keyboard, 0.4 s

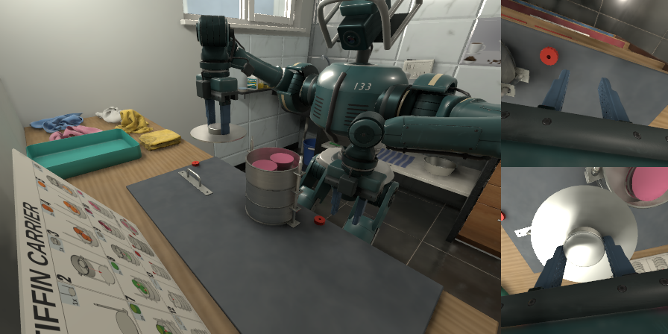R -80 190 580, 0 100 0, 64 0 -77, 53. L 230 356 442, 0 100 0, 73 0 -68, 42. Base. Camera 433, 1 47 88, 100 -1 0

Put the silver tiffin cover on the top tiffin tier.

R> d86 r25 s22 q1 x9
